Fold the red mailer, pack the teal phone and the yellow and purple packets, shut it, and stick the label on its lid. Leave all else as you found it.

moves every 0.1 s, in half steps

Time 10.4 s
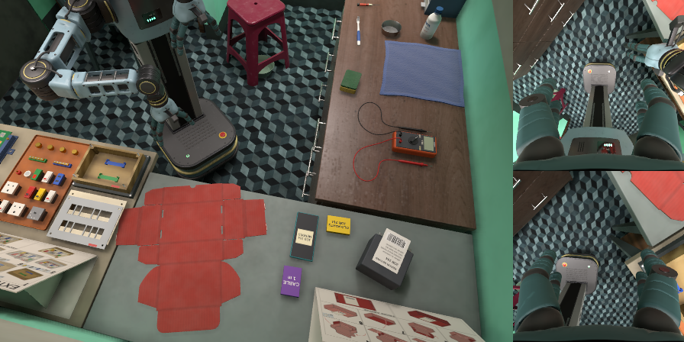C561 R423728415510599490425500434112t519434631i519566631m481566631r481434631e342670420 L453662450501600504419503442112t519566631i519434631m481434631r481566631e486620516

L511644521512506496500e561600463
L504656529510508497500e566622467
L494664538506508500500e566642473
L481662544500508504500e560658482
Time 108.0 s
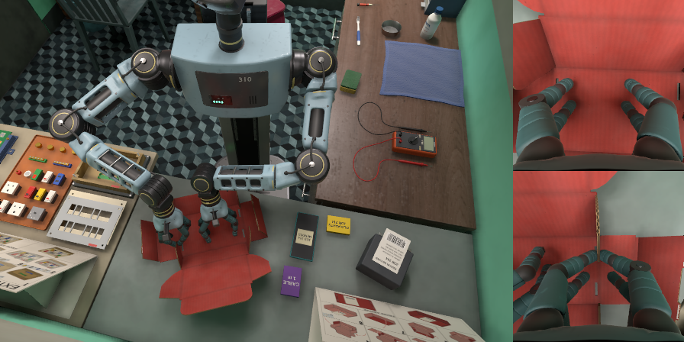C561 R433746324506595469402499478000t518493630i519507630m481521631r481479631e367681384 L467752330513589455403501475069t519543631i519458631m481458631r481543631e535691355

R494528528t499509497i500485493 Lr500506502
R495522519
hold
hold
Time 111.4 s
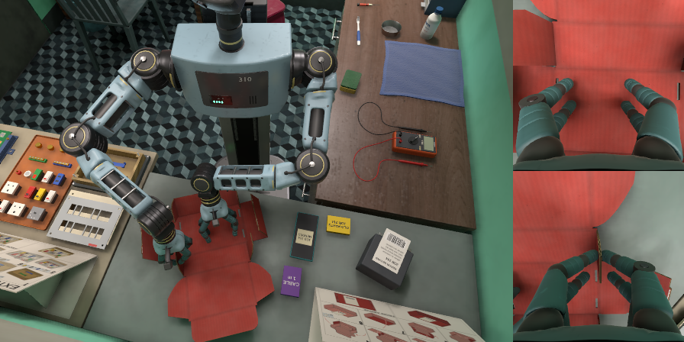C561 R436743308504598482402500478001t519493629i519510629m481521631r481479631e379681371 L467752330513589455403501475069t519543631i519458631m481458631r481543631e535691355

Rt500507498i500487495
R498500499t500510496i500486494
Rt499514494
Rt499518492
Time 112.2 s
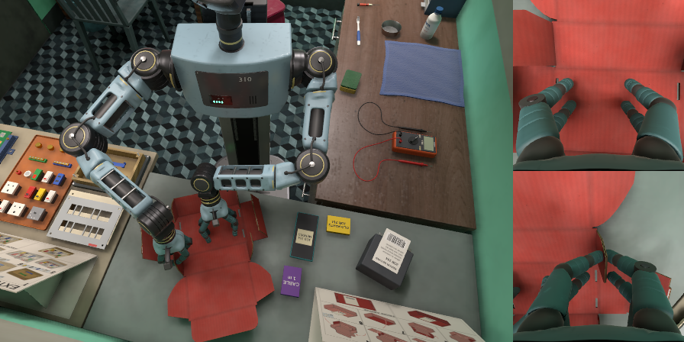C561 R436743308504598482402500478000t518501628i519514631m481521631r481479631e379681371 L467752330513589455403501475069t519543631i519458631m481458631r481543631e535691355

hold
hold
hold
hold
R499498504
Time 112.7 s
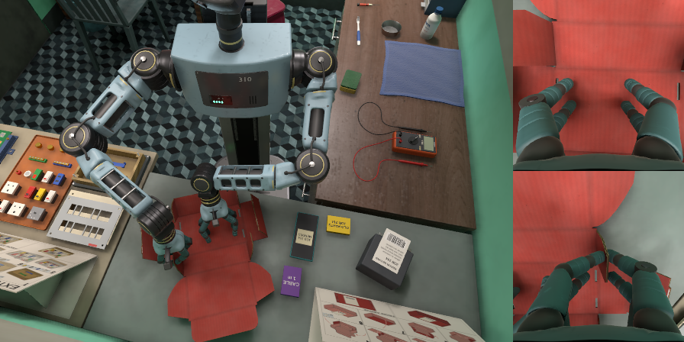C561 R436743308504598482402500478000t518502627i519515631m481521631r481479631e379681371 L467752330513589455403501475069t519543631i519458631m481458631r481543631e535691355

R496496509496500499500
R497494514
R499494519494500498500
R500494522494500498500
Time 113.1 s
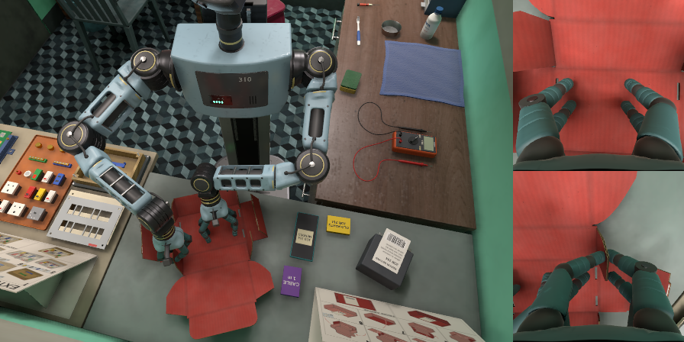C561 R436742310504598480402500478000t518503626i519515631m481521631r481479631e377681372 L467752330513589455403501475069t519543631i519458631m481458631r481543631e535691355

R500496523494500498500 Lr500507501
R500498523494500498500
R500500523494498498500
R497502525494498498500
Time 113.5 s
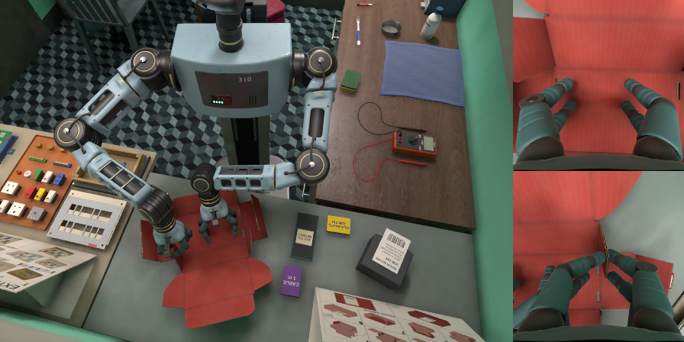C561 R436742314505597476402500478000t518504626i519516632m481521631r481479631e374681375 L467752330513589455403501475069t519543631i519458631m481458631r481543631e535691355

R496504526494500498500
R495506526494500498500
R495508524494500498500
R495510524494500498500
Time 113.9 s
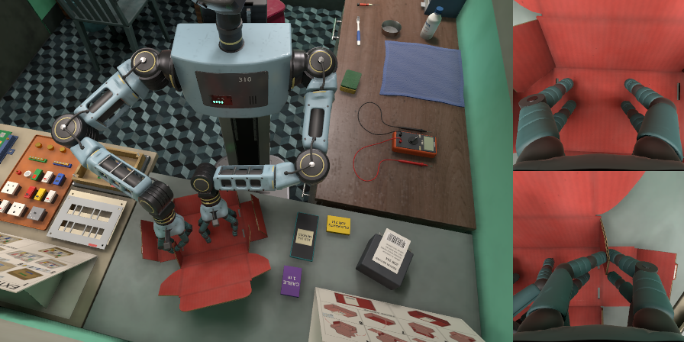C561 R436742318506596472403499478000t518505625i519517632m481521631r481479631e371681379 L467752330513589455403501475069t519543631i519458631m481458631r481543631e535691355

R495510524
R495512524499500497500
R494512521
R494510515
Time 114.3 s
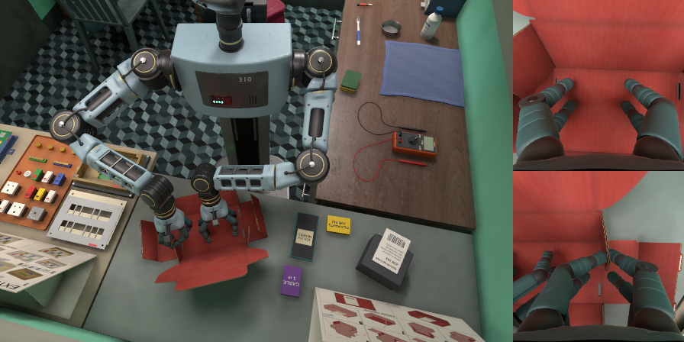C561 R435743321507595469403500478000t518505625i519518632m481521631r481479631e369681382 L467752330513589455403501475069t519543631i519458631m481458631r481543631e535691355

R496508509
hold
hold
hold
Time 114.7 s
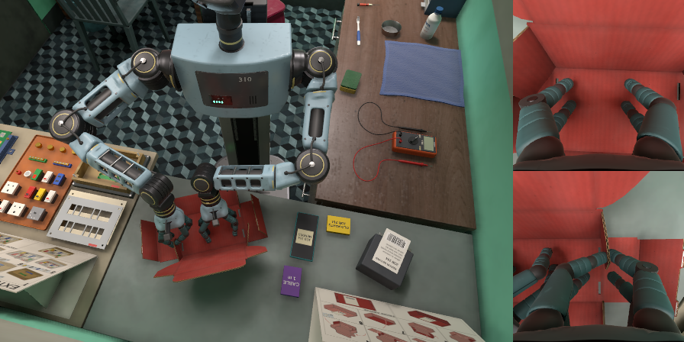C561 R435744323507595469403500478000t518505625i519518632m481521631r481479631e368681382 L467752330513589455403501475069t519543631i519458631m481458631r481543631e535691355

R499508508
R499510515502502501500
R497512518 Lr500506502
R497514518
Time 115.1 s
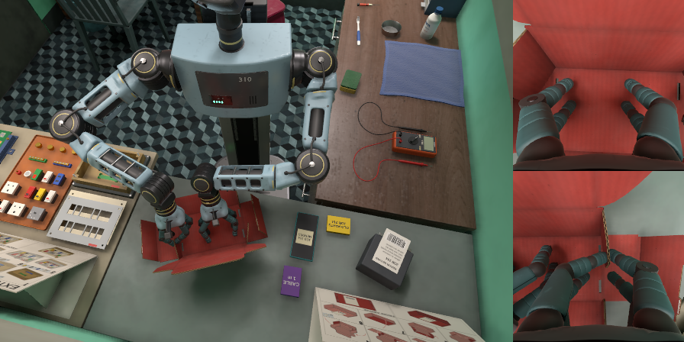C561 R435744324506595469402500478000t518506625i519518632m481521631r481479631e368681383 L467752330513589455403501475069t519543631i519458631m481458631r481543631e535691355

R496514518
R496514516
R494516515 Lr500507502
R495516513
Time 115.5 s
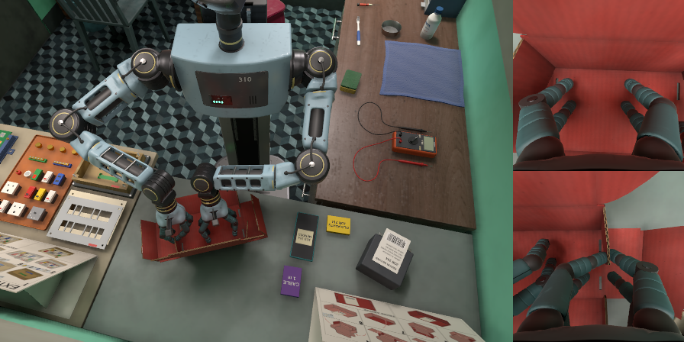C561 R434746327506595469402499478000t518506625i519518632m481521631r481479631e367682384 L467752330513589455403501475069t519543631i519458631m481458631r481543631e535691355

R495516513
R496514511
R496514509e497496503
R497512507
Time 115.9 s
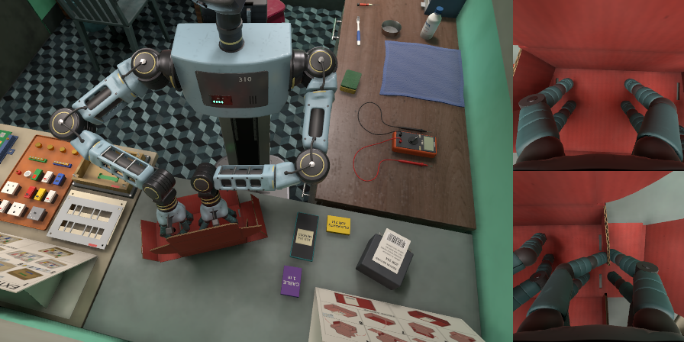C561 R434748329506595469402499478000t518506624i519518632m481521631r481479631e367682385 L467752330513589455403501475069t519543631i519458631m481458631r481543631e535691355

hold
Lr500507501
R497506501
hold
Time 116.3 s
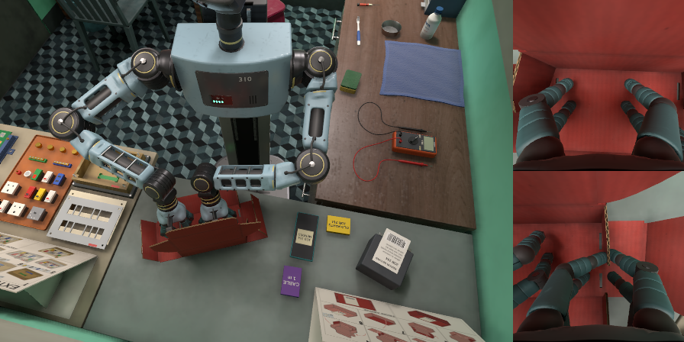C561 R434749329506595469402499478000t518506624i519519632m481521631r481479631e366682385 L467752330513589455403501475069t519543631i519458631m481458631r481543631e535691355

hold
L500480504t500488500i500511500m500512500r500490501
L499436508r500489500
L498392512t500488500i500511500m500512500r500490500e490446481
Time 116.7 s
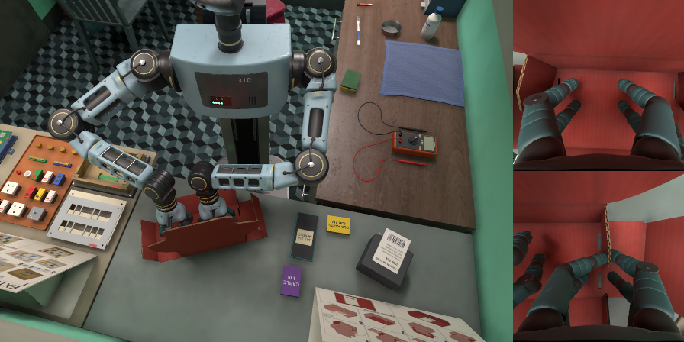C561 R433749329506595469402499478000t518506624i519519632m481521631r481479631e366682385 L467749330515589456403504475054t519534631i519464631m481465631r481538632e534689355

L502372522501502496500t500488500i500512500m500512500r500489499e500424477
L524388543506502500500t500495500i500511500m500505500r500488500e522412476
L544414564514502508500t500494500i500506500m500506500r500489500e550414480
L565450584520502510500i500504500m500504500r500494500e573440489
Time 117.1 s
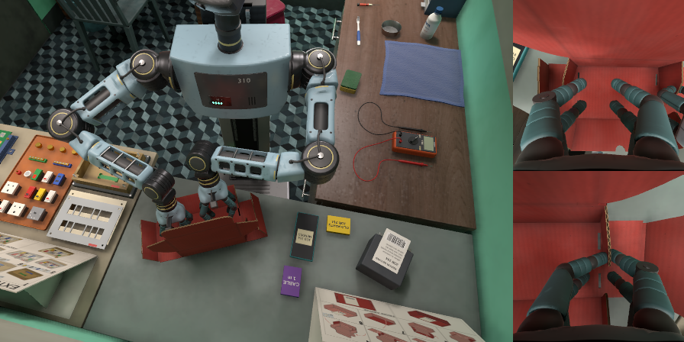C561 R433749329506595469402500478000t518506624i519519632m481521631r481479631e366682385 L469730336514590458403504477033t519525631i519476631m481474631r481525632e537676351

L572480591523502513500t500496499i500505499m500506499r500496499e581480501
L561518576520502510500t500499500i500502500m500502500r500498500
L542546552515502506500r500499500
L521566529509500504500i500499500
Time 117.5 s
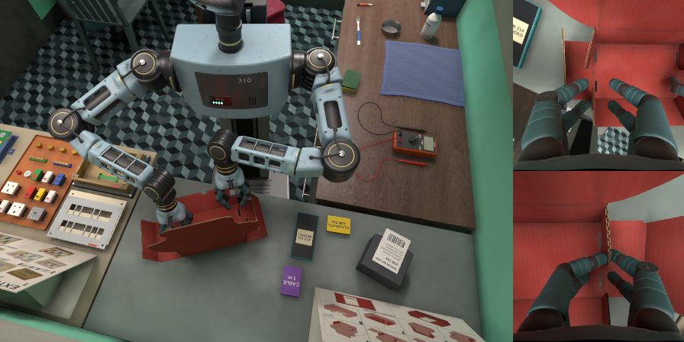C561 R434749329506595469402500478000t518506624i519519632m481521631r481479631e366682385 L479732349507595468402500478028t519522631i519479631m481478631r481522631e549675351

L510570514
L504552506
hold
hold
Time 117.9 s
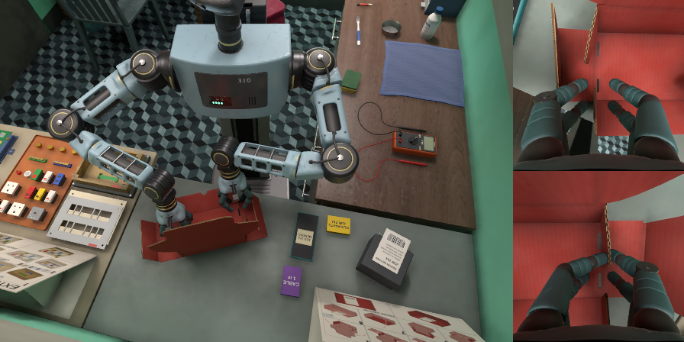C561 R433749329506595469402500478000t518506624i519519632m481521631r481479631e366682385 L480740350507595470402500478028t519522631i519478631m481478631r481522631e551680352

hold
hold
Lt500511500i500489500m500511499r500489499
hold
Lm500511499r500488499
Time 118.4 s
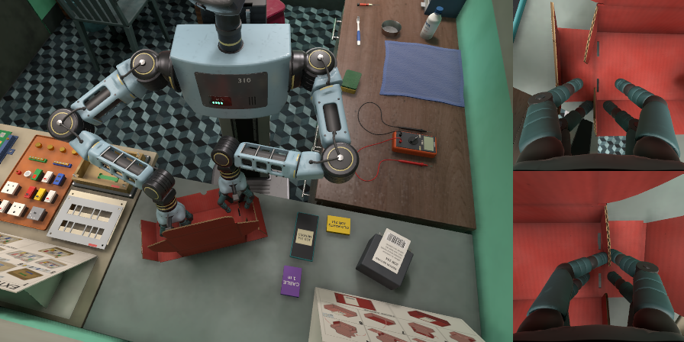C561 R433749329506595469402500478000t518506624i519519632m481521631r481479631e366682385 L480740350507595470402500478046t519531631i519470631m481486631r481513631e551680352

Lm500511498r500490498
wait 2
Lm500507498r500494498
Lm500510497r500491497
Lm500513495r500488496
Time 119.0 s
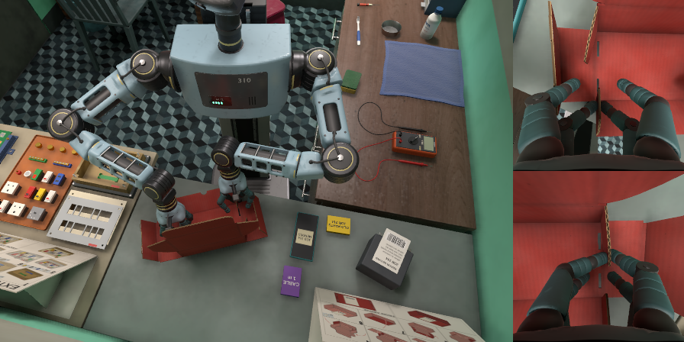C561 R433749329506595469402500478000t518506624i519519632m481521631r481479631e366682385 L480740350507595470402500478050t519533631i519467631m481492630r481508630e551680352

Lm500515494r500486495
Lm500516492r500485493
Lr500484492
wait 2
L501502492500502500500
L501502481
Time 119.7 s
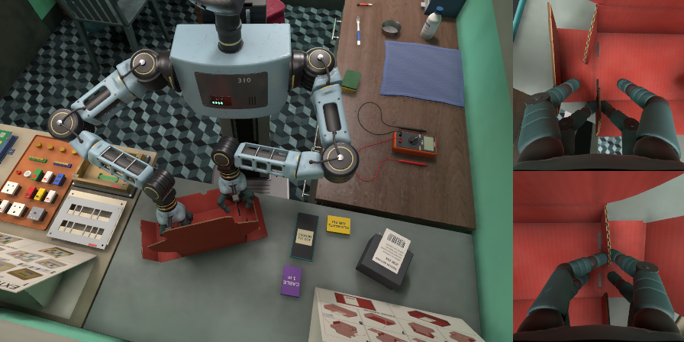C561 R433749329506595469402500478000t518506624i519519632m481521631r481479631e366682385 L480741349507595470402500478050t519533631i519467631m481493631r481507631e551680352

L503504475
L504506474
L505510474
L505512474
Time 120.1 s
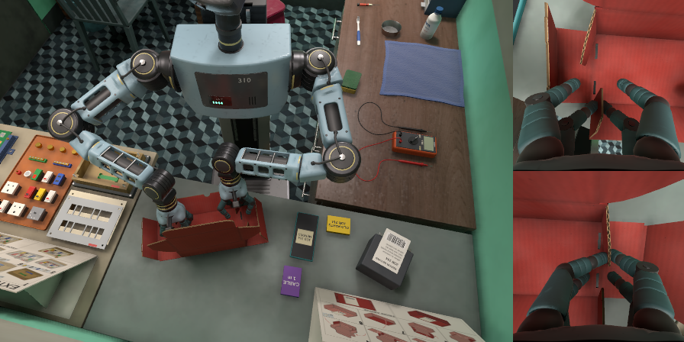C561 R434749329506595469402499478000t518506624i519519632m481521631r481479631e366682385 L480742345507595470402500479050t519533631i519467631m481493631r481507631e552679352

L505514476m500503498r500497498
L506514479m500505496r500495496
L504516482m500506496
L504516482m500509495r500492495
